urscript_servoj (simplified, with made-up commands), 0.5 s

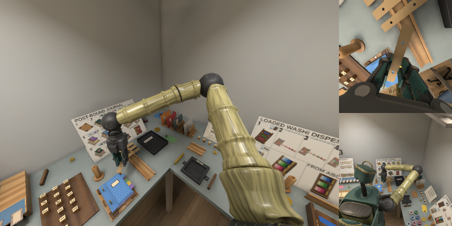R joints 114 32 67 117 -68 -73 -73, 596 -16 118, -12 3 -99, -50 -86 4, 23. Torso joints 561. Base. Head -29 30. Camera 130 -44 635, 76 -42 -50, -49 -87 0
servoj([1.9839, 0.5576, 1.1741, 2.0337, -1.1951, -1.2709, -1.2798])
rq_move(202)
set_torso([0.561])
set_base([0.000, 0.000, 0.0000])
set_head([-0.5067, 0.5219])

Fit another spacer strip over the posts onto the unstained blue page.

servoj([1.9508, 0.4472, 1.2942, 2.1837, -1.2585, -1.3015, -1.8005])
rq_move(212)
set_base([0.000, 0.000, -0.0003])
